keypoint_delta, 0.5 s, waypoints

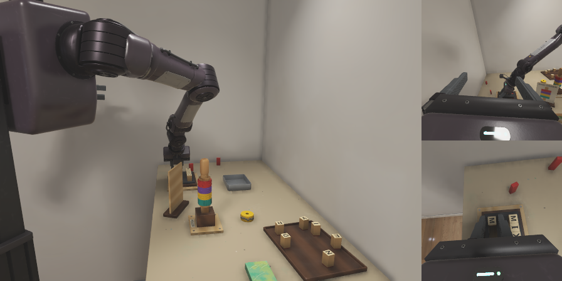R -155 414 1246, -9 80 60, 99 0 14, 29. L -441 77 1186, 95 7 29, 27 24 -93, 110. Base. Camera 475, 0 23 97, 100 0 0

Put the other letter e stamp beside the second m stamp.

R543434440522501508523500494 L500500500501500499501500499 B500500500
